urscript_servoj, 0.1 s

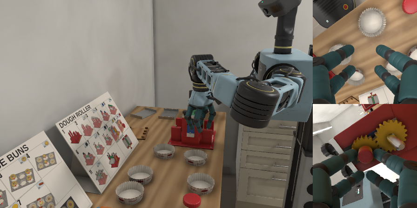R joints -1 54 -11 78 145 -92 103, 383 -274 124, 1 100 0, -50 1 -86, 21, tips 18 -18 130, 19 19 130, -19 9 127, -19 -9 127. L joints 97 71 -84 136 101 -97 -57, 333 219 235, 0 0 -100, 55 84 0, 31, tips 19 24 131, 19 -23 131, -19 -23 131, -19 24 131. Torso joints 707. Base. Camera 256 1103 612, 25 -92 -32, -97 -25 -2
servoj([-0.0188, 0.9457, -0.2005, 1.3655, 2.5340, -1.6092, 1.7949]) # right
rq_move(207) # right
set_thumb([0.018, -0.018, 0.130]) # right
set_index([0.019, 0.019, 0.130]) # right
set_middle([-0.019, 0.009, 0.127]) # right
set_ring([-0.019, -0.009, 0.127]) # right
servoj([1.7016, 1.2329, -1.4691, 2.3807, 1.7665, -1.6943, -0.9863]) # left
rq_move(184) # left
set_thumb([0.019, 0.024, 0.131]) # left
set_index([0.019, -0.023, 0.131]) # left
set_middle([-0.019, -0.023, 0.131]) # left
set_ring([-0.019, 0.024, 0.131]) # left
set_torso([0.707])
set_base([0.000, 0.000, 0.0000])

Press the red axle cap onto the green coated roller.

servoj([-0.0169, 0.9450, -0.2013, 1.3634, 2.5336, -1.6101, 1.7950]) # right
rq_move(180) # right
set_thumb([0.018, -0.024, 0.130]) # right
set_index([0.019, 0.025, 0.131]) # right
set_middle([-0.019, 0.020, 0.130]) # right
set_ring([-0.019, -0.021, 0.130]) # right
set_index([0.019, -0.024, 0.131]) # left
set_ring([-0.019, 0.024, 0.132]) # left
set_base([0.000, 0.000, -0.0002])
